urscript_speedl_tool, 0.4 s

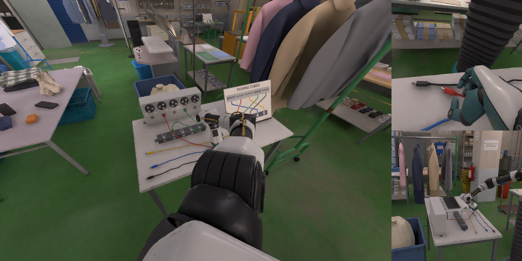R 185 669 526, 45 89 -1, -12 5 -99, 13, tips 17 27 106, 17 68 107, 6 43 74, -10 40 66, -21 39 60. Base. Head -67 45. Camera 1514, 0 71 71, 100 -1 0

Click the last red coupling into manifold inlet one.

speedl(in_tool([-0.003, 0.000, 0.003, 0.00, 0.00, 0.00]), a=5)
rq_move(219)
set_thumb([0.000, 0.000, 0.000])
set_index([0.000, 0.000, 0.000])
set_middle([0.000, 0.000, 0.000])
set_ring([0.000, 0.000, 0.000])
set_little([0.000, 0.000, 0.000])
set_base([0.000, 0.000, 0.000])
set_head([0.00, 0.00])
